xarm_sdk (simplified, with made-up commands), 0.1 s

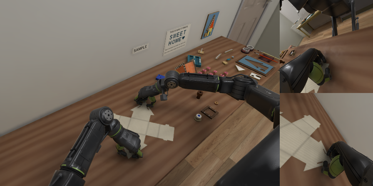R 578 -107 -3, 2 2 -100, 74 67 3, 10, tips 17 29 106, 18 65 107, 6 43 75, -10 40 66, -21 39 59. L 381 107 -4, -1 -1 -100, 75 66 -2, 10, tips 18 -29 106, 18 -65 108, 6 -43 74, -10 -40 66, -22 -39 60. Base. Camera 86 304 670, 59 -45 -67, -56 -82 6
right.set_servo_cartesian([577.8, -107.2, -2.9, 178.3, 0.1, 132.1])
right.set_gripper_position(90)
right.move_thumb(17.5, 29.1, 106.2)
right.move_index(17.5, 65.3, 107.3)
right.move_middle(6.2, 43.4, 74.5)
right.move_ring(-9.6, 39.7, 66.1)
right.move_little(-21.3, 39.1, 59.5)
left.set_servo_cartesian([380.8, 106.7, -4.3, -178.9, -0.1, 131.6])
left.set_gripper_position(88)
left.move_thumb(18.2, -29.1, 106.5)
left.move_index(17.8, -64.7, 107.8)
left.move_middle(6.2, -43.4, 74.4)
left.move_ring(-9.9, -40.1, 66.1)
left.move_little(-21.6, -39.1, 59.8)
base.move(0.0, 0.0, 0.0)

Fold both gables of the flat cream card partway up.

right.set_servo_cartesian([577.0, -105.8, -3.2, 178.3, 0.2, 132.1])
right.set_gripper_position(94)
right.move_thumb(17.5, 29.4, 106.1)
right.move_index(17.4, 65.3, 107.2)
right.move_middle(6.5, 43.5, 74.4)
right.move_ring(-9.7, 39.7, 66.2)
right.move_little(-21.2, 39.2, 59.8)
left.set_servo_cartesian([381.7, 105.5, -5.3, -178.9, -0.1, 131.6])
left.set_gripper_position(97)
left.move_thumb(18.3, -28.4, 107.0)
left.move_index(17.2, -65.3, 108.6)
left.move_middle(6.1, -43.5, 75.0)
left.move_ring(-10.0, -40.5, 66.2)
left.move_little(-20.9, -39.1, 59.7)
base.move(-0.1, 0.0, 0.0)
